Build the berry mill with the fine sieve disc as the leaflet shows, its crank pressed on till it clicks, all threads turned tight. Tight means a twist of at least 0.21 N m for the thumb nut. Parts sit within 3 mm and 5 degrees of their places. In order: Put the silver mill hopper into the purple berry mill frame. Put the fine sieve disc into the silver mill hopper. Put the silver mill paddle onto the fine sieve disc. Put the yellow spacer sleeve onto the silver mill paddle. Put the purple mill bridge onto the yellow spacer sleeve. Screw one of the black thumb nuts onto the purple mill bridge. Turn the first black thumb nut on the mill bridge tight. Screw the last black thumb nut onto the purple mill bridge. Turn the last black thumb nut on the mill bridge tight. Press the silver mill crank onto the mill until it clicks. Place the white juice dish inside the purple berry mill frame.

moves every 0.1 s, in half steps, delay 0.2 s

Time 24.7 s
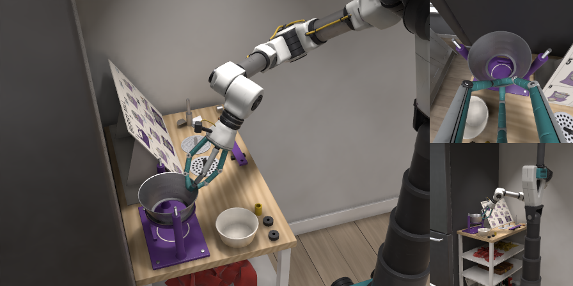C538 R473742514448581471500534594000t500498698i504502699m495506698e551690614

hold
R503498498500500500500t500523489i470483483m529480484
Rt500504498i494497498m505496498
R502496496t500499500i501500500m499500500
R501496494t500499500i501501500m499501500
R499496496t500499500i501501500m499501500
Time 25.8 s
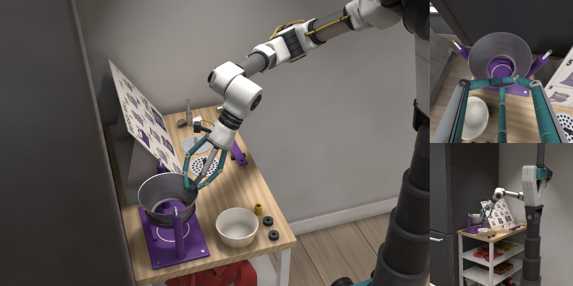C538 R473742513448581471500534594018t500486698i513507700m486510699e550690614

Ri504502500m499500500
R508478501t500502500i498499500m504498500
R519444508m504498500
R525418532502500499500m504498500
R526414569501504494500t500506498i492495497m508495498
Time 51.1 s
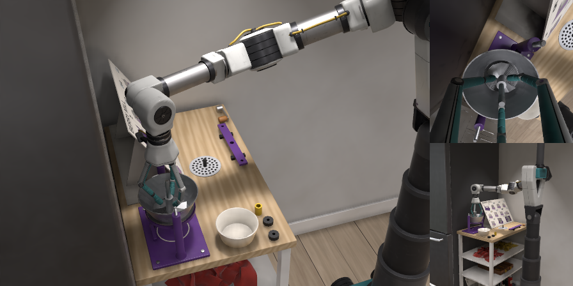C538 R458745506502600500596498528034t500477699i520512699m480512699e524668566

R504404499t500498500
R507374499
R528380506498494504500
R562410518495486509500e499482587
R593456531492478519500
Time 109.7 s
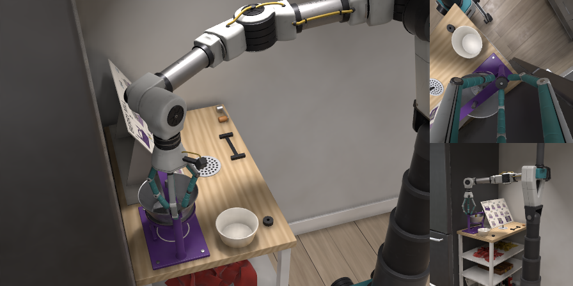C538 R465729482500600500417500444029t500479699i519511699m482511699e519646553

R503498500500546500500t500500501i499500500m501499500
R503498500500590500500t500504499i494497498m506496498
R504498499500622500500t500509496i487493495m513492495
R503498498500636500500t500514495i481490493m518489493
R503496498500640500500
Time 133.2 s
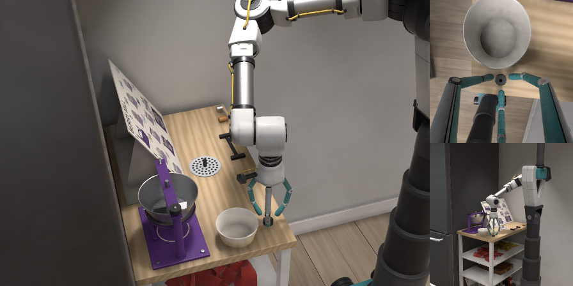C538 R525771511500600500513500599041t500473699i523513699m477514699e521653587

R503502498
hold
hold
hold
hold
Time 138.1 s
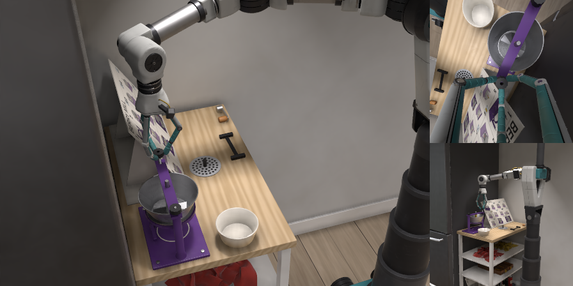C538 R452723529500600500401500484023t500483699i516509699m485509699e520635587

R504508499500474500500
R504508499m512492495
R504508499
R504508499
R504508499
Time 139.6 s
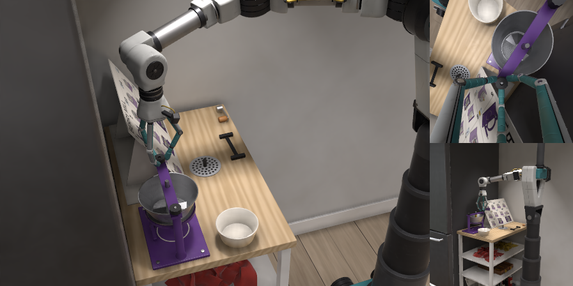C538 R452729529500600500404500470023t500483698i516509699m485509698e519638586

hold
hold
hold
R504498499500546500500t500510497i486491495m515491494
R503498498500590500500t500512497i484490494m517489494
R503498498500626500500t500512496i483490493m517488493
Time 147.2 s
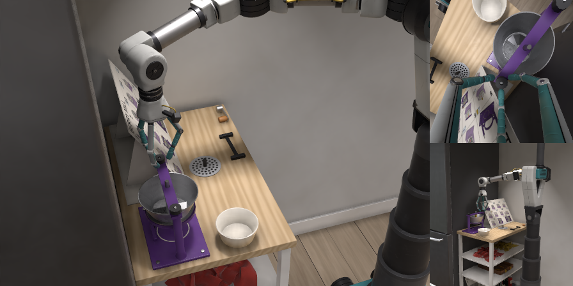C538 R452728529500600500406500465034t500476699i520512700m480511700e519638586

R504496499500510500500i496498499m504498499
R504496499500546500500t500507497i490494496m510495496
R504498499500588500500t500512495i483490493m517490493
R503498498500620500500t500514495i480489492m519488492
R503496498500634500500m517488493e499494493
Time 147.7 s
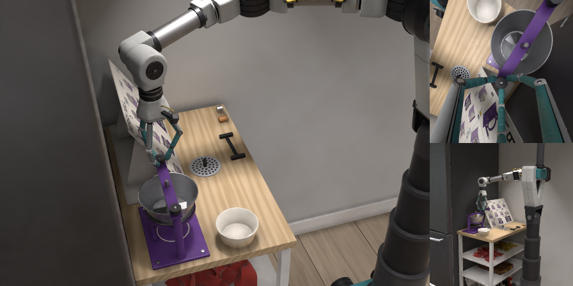C538 R452729529500600500401500487024t500482698i517509699m485510699e519638586

R503496498500640500500i480491493
R504496499500640500500
R504496499500640500500i481491493
R504496499500640500500
R504496499500640500500
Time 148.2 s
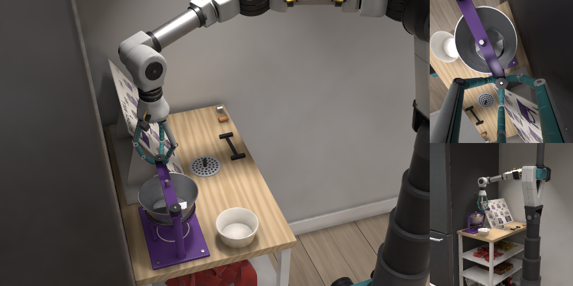C538 R452729529500600500435500576023t500482698i516509699m485509699e519637585

R504496499501640502500
R504496499501640502500
R503496500501640502500
R503496500498640501500
R503496500498642501500e498496497
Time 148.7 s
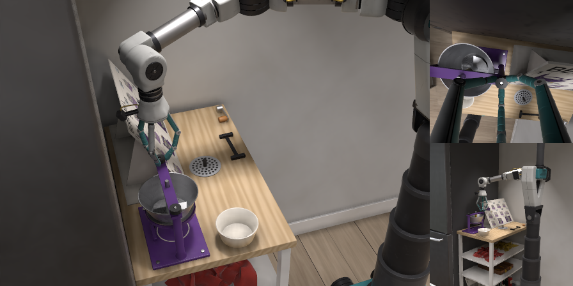C538 R452729529500600500532500595023t500482698i516509699m485509699e519636585

R503496500500642500500
R504496499500640500500
R504496499500640500500
R504496499500640500500
R504496499500640500500
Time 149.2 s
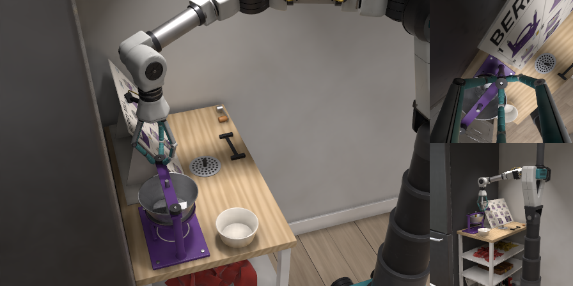C538 R452729529500600500599500511023t500482698i515509699m485509699e519635585

R504496499500640500500
R504496499500640500500e498494494
R504496499500640500500
R504496499500640500500
R504496499500640500500
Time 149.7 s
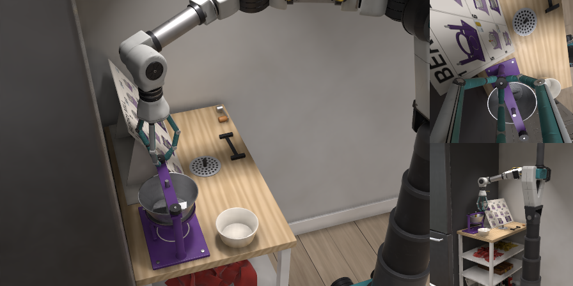C538 R452729529500600500561500421023t500482698i515509699m485509699e519633585

R504496499500640500500
R504496499500640500500
R504496499500640500500
R504496499500634500500
R504496499500596500500
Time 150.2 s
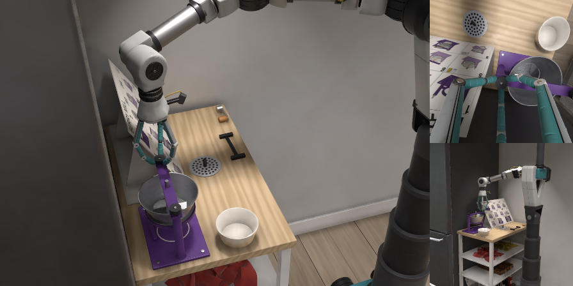C538 R452729529500600500473500404023t500482698i515509699m485509699e519632585

hold
hold
hold
hold
hold
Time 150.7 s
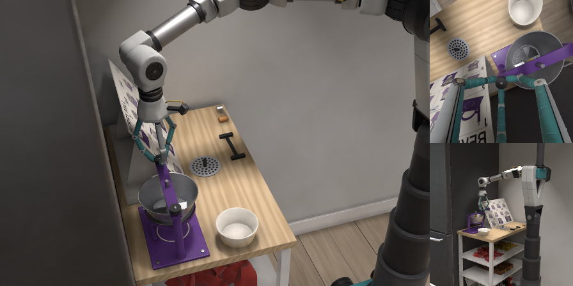C538 R452729529500600500436500423023t500482698i515509699m485509699e519632584

hold
Rt500512497i481491493m518488493
R504494499
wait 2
Rt500509498i486493495m514491495
Rt500503499i495498498m505497498
Rt500499500i501500500m499500500
R504496499500492500500t500499500i501501500m499501500
R506496498502450503500t500498500i501501500m499501500
R506496498504404505500t500498500i502501500m498501500e501496502
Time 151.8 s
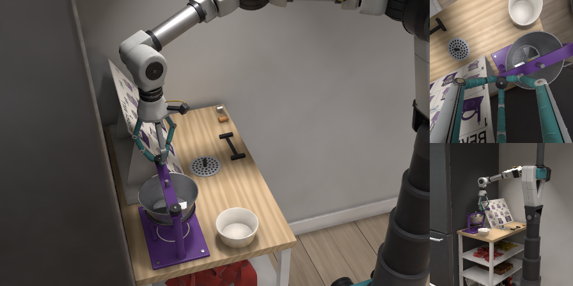C538 R452729529500600500438500421027t500481699i517511699m482510700e519632584

R506496498508368507500t500496500i503501500m497502500
R506496498509356505500t500498500
R504498499508352504500t500498500i502501500m498501500
R503498498507350499500t500499500i502501500
R503498500509350498500t500498501
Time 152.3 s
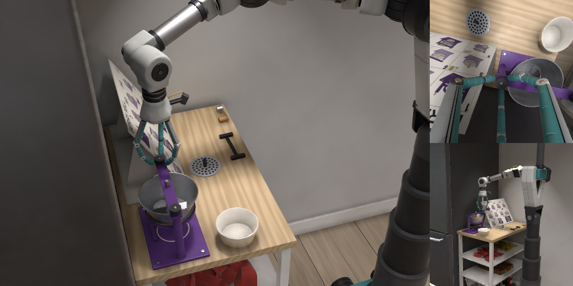C538 R452728529495600502529504404035t500477699i520512699m479512700e519630586

R504498499509350498500i501500500
R504498499509350498500
R503498498508350497500
R503496498509348495500e499508496
R503496498509348495500
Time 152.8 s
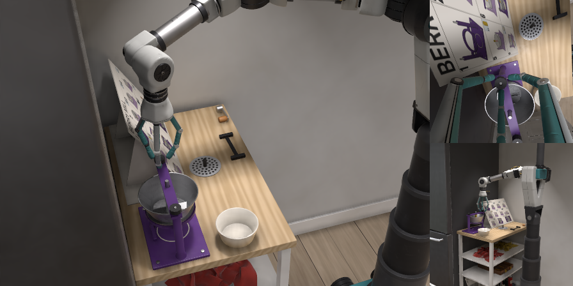C538 R452729529495600502596506472037t500475700i521513699m479512700e520633587

R503496498508348497500
R504498499508350497500
R503498500508350497500
R504498499509350498500
R503496498508350497500e499502498
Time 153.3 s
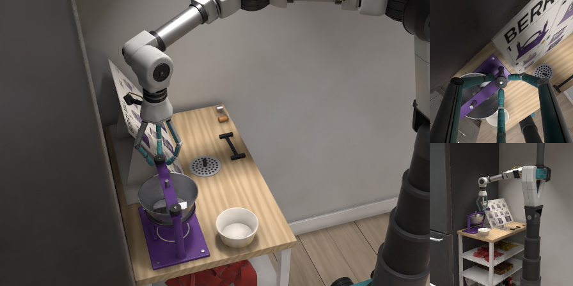C538 R452729529495600503567501574037t500475700i521513699m479512700e520634587

R504496499508350497500
R502496499508350497500
R502496499508350497500
R504498499508350497500
R504498499508350497500
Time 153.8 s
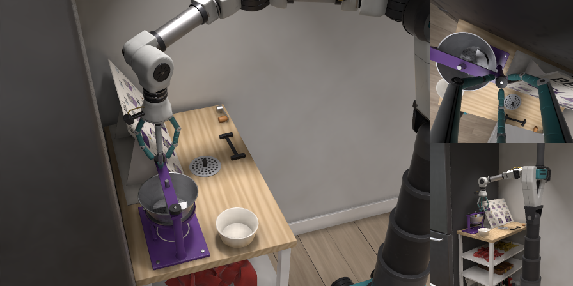C538 R452729529495600502454495589037t500475700i521513699m479512700e520634587

R504498499506348495500
R502496499504348492500
R500498500503350490500
R502496499500358490500
R503498500499398493500e500506490
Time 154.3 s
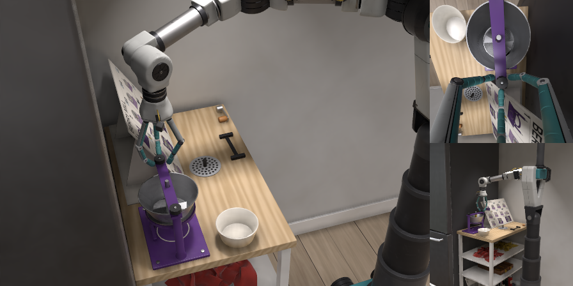C538 R452729529497600501401497510037t500475700i521513699m479512700e520637587

hold
R503496498500482500500
R503496498
hold
hold
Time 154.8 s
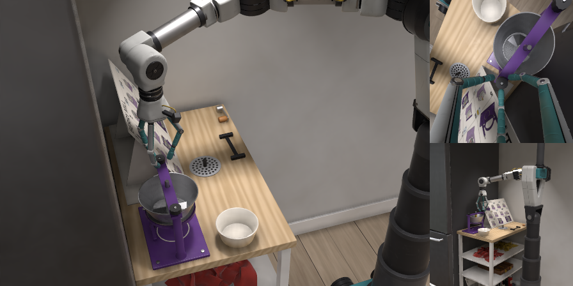C538 R452728529500600500406500465037t500475700i521513699m479512700e519637586

hold
Rt500504500i498499500m503499500
Rt500506500i496497500m505498500
Rt500506500m505498500
R504498499500508500500i496497500m504498500
R503498498500546500500t500503499i497498499m504497499
R503498498500590500500t500508497i491495497m509494496
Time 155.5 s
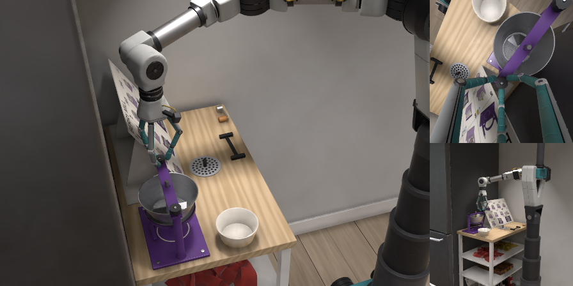C538 R452728529500600500406500466027t500481700i518510700m483510700e519637586

R503498498500622500500t500510496i488494495m512492495
R504498499500634500500i488495496
R504496499500638500500t500510497i486494496m513491496
R503496500500640500500m513490495
R503496500500640500500t500510497i485494495
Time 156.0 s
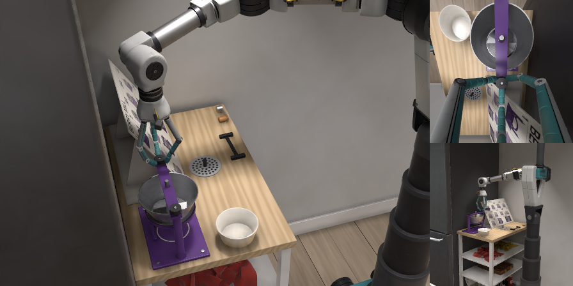C538 R452729529500600500415500553023t500483699i517509699m485510699e519637586

R503496500501640502500
R504496499501640502500t500511497e499494496
R504496499501640502500i484494495m514490495
R504496499498640501500t500513496i482493494m516489494
R503496500498640501500t500514495i481492493m517489493
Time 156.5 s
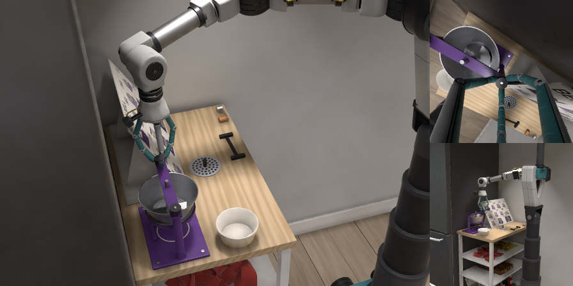C538 R452729529500600500492500600023t500483699i517508699m485509699e519636585

R504496502500640500500
R506496501500640500500
R506496501500640500500
R506496501500640500500e498492494
R506496501500640500500
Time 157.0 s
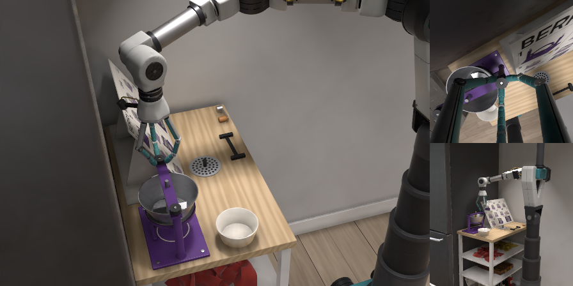C538 R452729529500600500581500559023t500483699i516508699m485509699e519635586

R504496499500640500500
R504496499500640500500
R504496499500640500500
R504496499500642500500
R506496498500642500500
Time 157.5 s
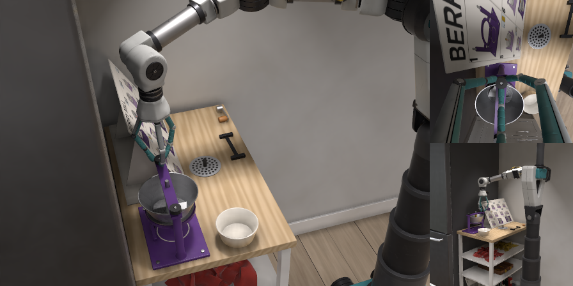C538 R452729529500600500588500452023t500483699i516508698m484509699e519633585

R506496498500640500500
R506496498500640500500
R504496499500640500500e499496493
R504496499500640500500
R504496499500640500500
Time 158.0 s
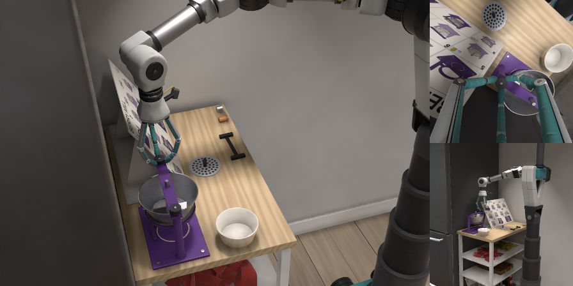C538 R452729529500600500503500400023t500483698i515509698m484509699e519632585

R504496499500632500500
R504496499500594500500i483491494m518488493
R504496499500550500500
hold
hold
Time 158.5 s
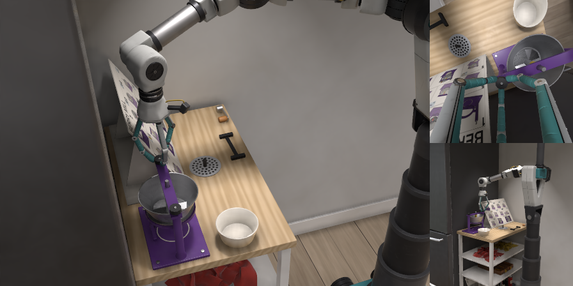C538 R452729529500600500437500422023t500483698i516509699m484509699e519631584

hold
Rt500510497i487493495m514491494
Rt500503499i495498498m505497498
Rt500499500i501500500m499500500
R503496498500490500500t500499500i501501500m499500500
R505496496502450503500t500498500i501501500m499501500
R505498496504404505500t500498500i502501500m498501500
R506498498508370507500t500497500i503501500m498502500e502498506
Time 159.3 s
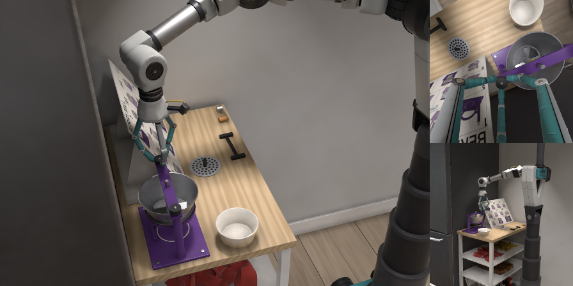C538 R452729529500600500442500418027t500481699i518510699m482510699e519631584

R504498499508356507500i502501500m498501500
R504496499508352504500i501501500m498501500
R504496499508350501500t500498500i501501500
R504496499509350498500t500498501
R504498499509350495500t500498501
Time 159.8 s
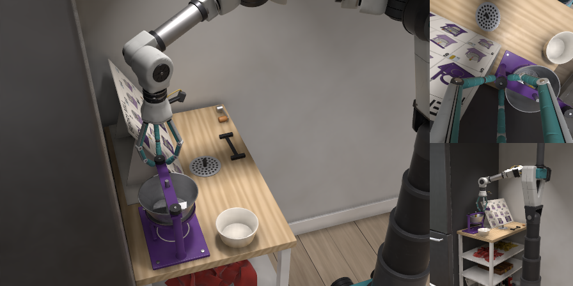C538 R452729529495600502549505413035t500477699i521512699m479512699e519630586

R503498498509350495500e500508497
R502498499508350497500
R502496499508348497500
R503496500508348497500
R504496499509350498500
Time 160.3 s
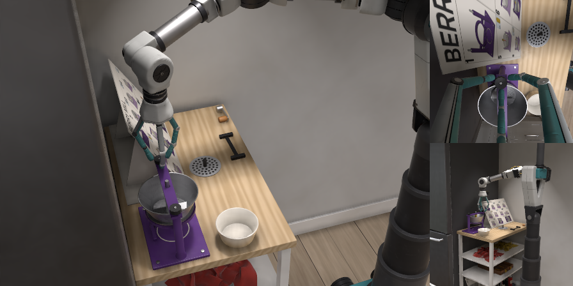C538 R452729529495600503600505505036t500476700i521512699m479512699e519632586

R503496498508350497500
R503498498508350497500
R503498498508350497500
R504498499508350497500e500504500
R504496499509350498500
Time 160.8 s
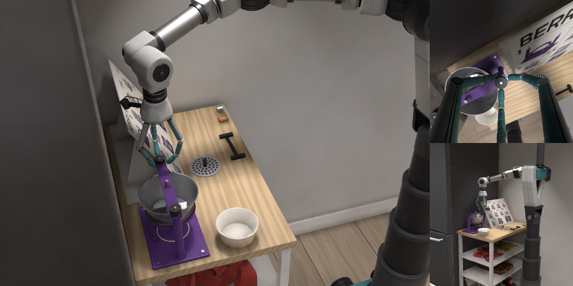C538 R452729529495600502550500587036t500476700i521512699m479512699e520634586

R504496499508348497500
R503496498508348497500
R503498500508350497500
R502496499508350497500
R504498499506350495500
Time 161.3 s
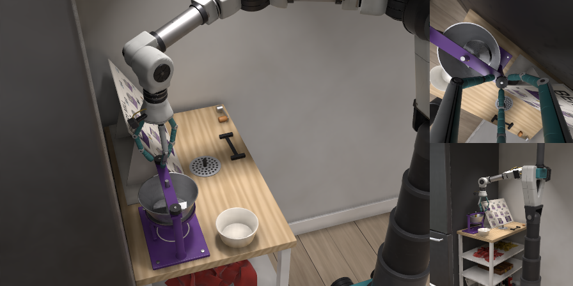C538 R452729529495600502436495577036t500476700i521512699m479512699e520634587

R502496499504350492500
R502498499503350490500
R502498499500358490500
R503498500498398494500
hold
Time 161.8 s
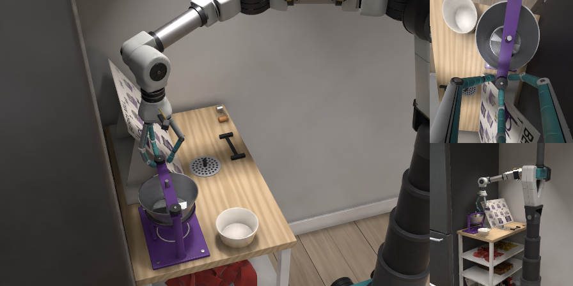C538 R452729529499600501401499489036t500476700i521512699m479512699e519637586

R504496499500482500500
hold
R503496498
hold
R502496499500500500500t500505500i497498500m504498500
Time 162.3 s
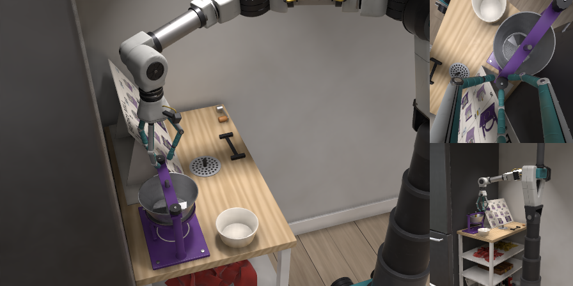C538 R452729529500600500406500466036t500476700i521512699m479512699e520638586

hold
Rt500505500i497498500m504498500
Rt500503500i497498500m503498500
R504498499500526500500t500503499m503498499e500496497
R504498499500568500500t500507498i492496498m509495497
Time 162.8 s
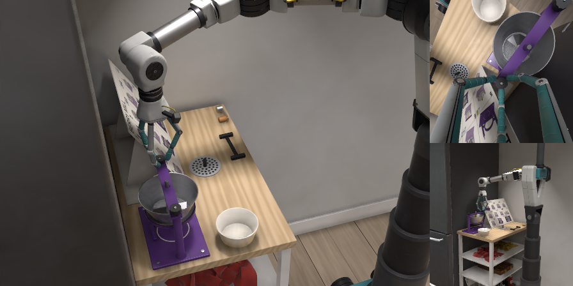C538 R452729529500600500406500466027t500481700i518510699m483510699e519638586

R503498498500608500500t500511496i487493495m513492495
R503498498500630500500
R503496498500638500500i487494496m512491496
R502496499500640500500i487494496m513491495
R503496500500640500500
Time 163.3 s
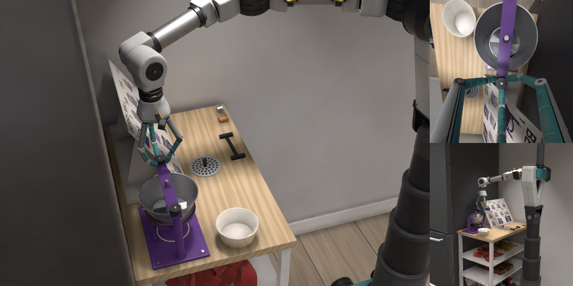C538 R452729529500600500411500545024t500483699i517509699m485510699e519636585

R503496500501640502500t500511497i486493495m514490495
R503496500501640502500i484493494m515489494e499494496
R503496500501640502500t500512496i483492494
R504496499500640500500t500514496i482492494m516489494
R504496499500640500500
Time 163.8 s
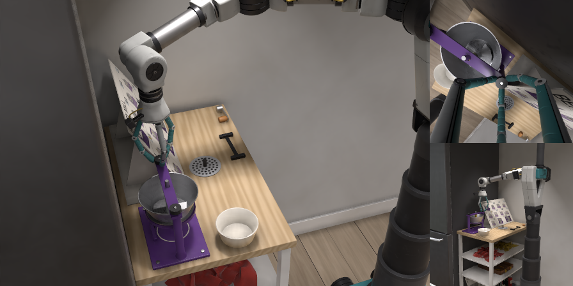C538 R452729529500600500492500600023t500482699i516509698m485509699e519635585

R504496499500640500500m517489493
R504496499500640500500
R504496499500640500500e498494497
R506496501500640500500
R504496499500640500500
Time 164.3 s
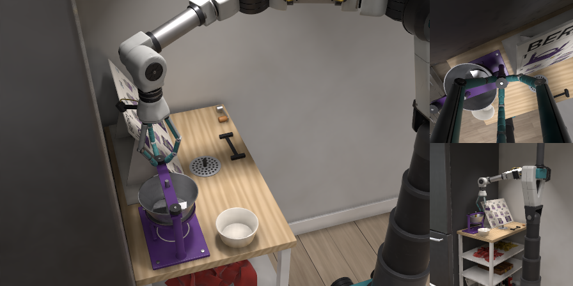C538 R452729529500600500581500558023t500482699i516509699m485509699e519634585

R504496499500640500500
R504496499500640500500
R504496499500640500500
R504496499500640500500
R504496499500640500500
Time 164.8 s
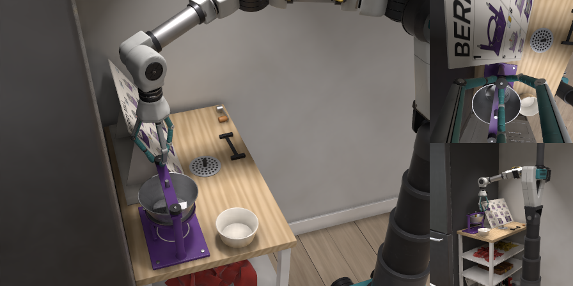C538 R452729529500600500595500470023t500483699i516509699m484509699e519633585

R504496499500640500500
R504496499500640500500e499494488
R504496499500640500500
R506496498500640500500
R506498498500640500500
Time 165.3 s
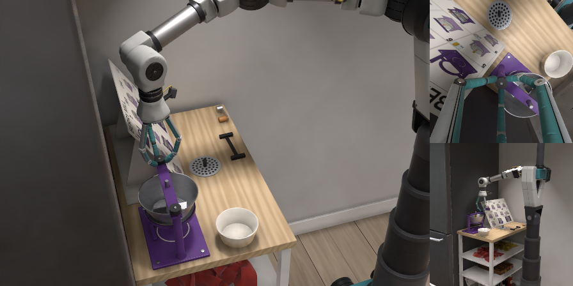C538 R452729529500600500524500403023t500483699i516509699m484509699e519631584

R504496499500640500500
R503496498500616500500
R503496498500572500500
hold
hold
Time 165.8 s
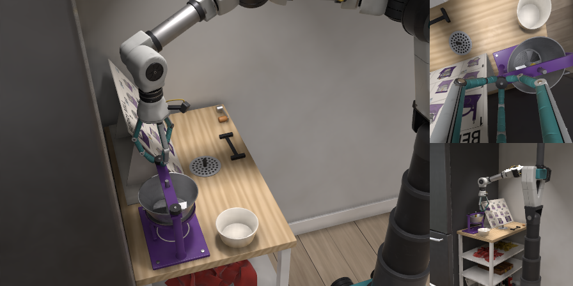C538 R452729529500600500437500422023t500483699i516509699m484509699e519630583

hold
Ri483490493
Rt500510496i487493495m513492495
Rt500503499i496498499m504497499
Rt500499500i500501500m499500500
Rt500499500i501501500m499501500
R504498499500490500500t500499500i502501500m499501500
R504498499502450503500t500498500i502501500m499501500
R504498499504404505500t500496500i503502500m497502500
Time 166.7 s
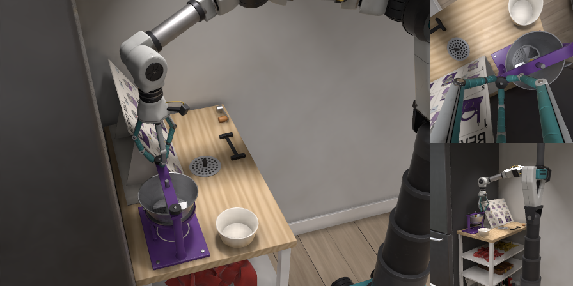C538 R452729529500600500437500422028t500480699i517510699m482510699e519630583

R506496498508370507500i502501500
R506496498508356507500t500497500i502501500e501498507
R506496498508350504500
R504496499507350499500
R504498499509350498500
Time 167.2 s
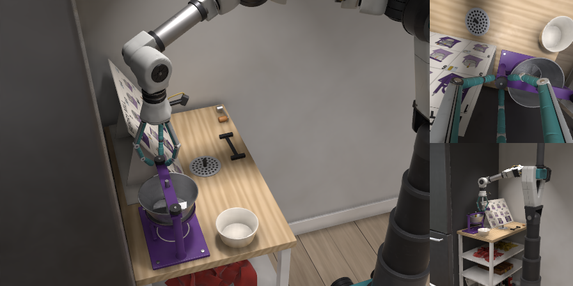C538 R452729529495600502529504405036t500476699i521512699m479512699e519629585

R502498499510350497500m499500500
R502498499510348497500
R503498498509348495500
R504498499508350497500
R504496499508350497500
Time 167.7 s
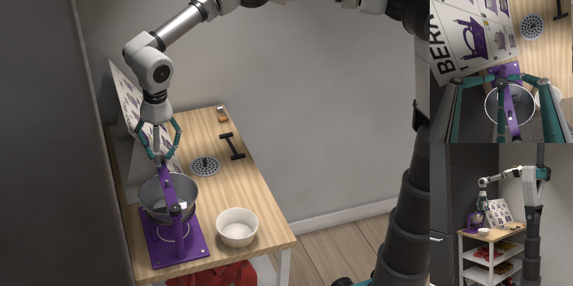C538 R452729529495600503596506473036t500476699i521512699m478512699e519631585

R504496499508350497500e501504502
R503496498508348497500
R503496498508348497500
R503496498508350497500
R503498500508350497500
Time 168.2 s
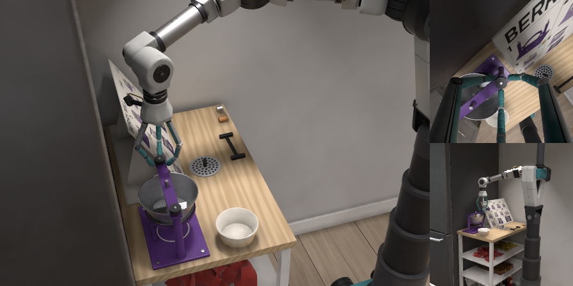C538 R452729529495600502567502574036t500476699i521512699m478512699e519632586

R503498500508350497500
R504498499508350497500
R503496498508350497500
R504496499506348495500e498508497
R502496499504348492500
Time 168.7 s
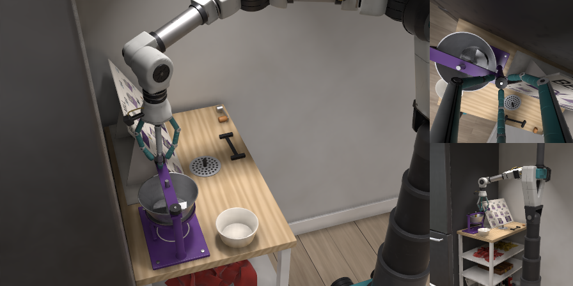C538 R452729529495600502464496593036t500476699i521512699m478512699e520634587

R502498499501348492500
R502498499498358491500
R503498500498398494500
R503498500500446497500
hold
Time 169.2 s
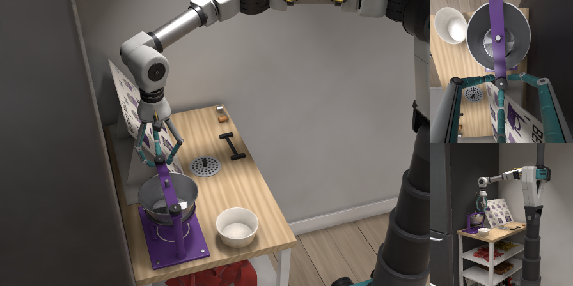C538 R452729529500600500401500512036t500476699i521512699m478512699e519636586

R503496498
hold
hold
Rt500504500i497498500m504498500
hold
Rt500504500m504498500
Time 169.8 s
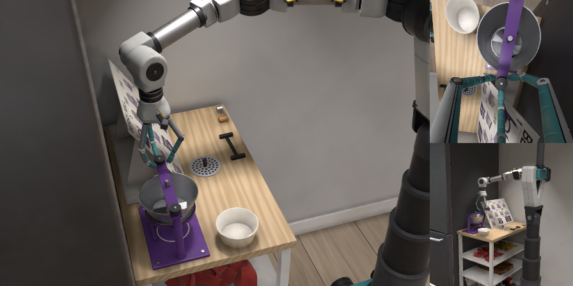C538 R452729529500600500400500508036t500476699i521512699m478512699e519636586

R504498499500508500500t500504500i497498500m504498500
R504498499500542500500t500501500i498499500
R504498499500580500500t500507498i490495497m510495497
R503498498500610500500t500513495i482490493m517489493e499494493
R503496498500620500500t500516494i477489491m520486491
